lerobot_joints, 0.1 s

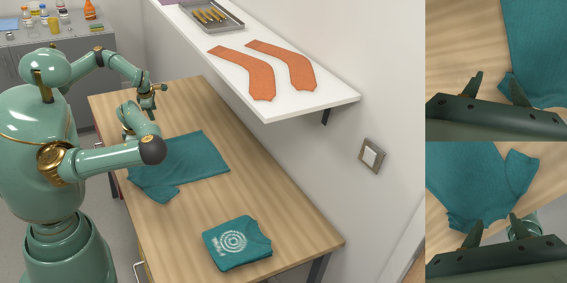R joints 121 30 -100 129 -112 90 -83, 387 -64 157, 12 10 -99, -41 -90 -14, 56. L joints 110 40 -93 112 118 -114 84, 518 188 153, 24 15 -96, -39 -89 -23, 57. Torso joints 241. Base. Camera 163 -1237 1142, 33 71 -62, 92 -40 3
{"right_j1.pos": 121.1, "right_j2.pos": 29.5, "right_j3.pos": -99.5, "right_j4.pos": 129.0, "right_j5.pos": -111.5, "right_j6.pos": 89.5, "right_j7.pos": -82.7, "right_grip.pos": 51, "left_j1.pos": 109.9, "left_j2.pos": 40.4, "left_j3.pos": -93.2, "left_j4.pos": 112.3, "left_j5.pos": 117.9, "left_j6.pos": -114.1, "left_j7.pos": 84.3, "left_grip.pos": 51, "t1.pos": 241.4, "forward.pos": 0.0, "left.pos": 0.0, "turn_left.pos": 0.0}

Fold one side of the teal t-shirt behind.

{"right_j1.pos": 123.5, "right_j2.pos": 25.8, "right_j3.pos": -99.1, "right_j4.pos": 125.9, "right_j5.pos": -108.7, "right_j6.pos": 89.9, "right_j7.pos": -94.0, "right_grip.pos": 54, "left_j1.pos": 111.2, "left_j2.pos": 40.4, "left_j3.pos": -92.9, "left_j4.pos": 108.4, "left_j5.pos": 117.1, "left_j6.pos": -112.0, "left_j7.pos": 90.6, "left_grip.pos": 51, "t1.pos": 241.4, "forward.pos": -0.2, "left.pos": 0.0, "turn_left.pos": 0.0}
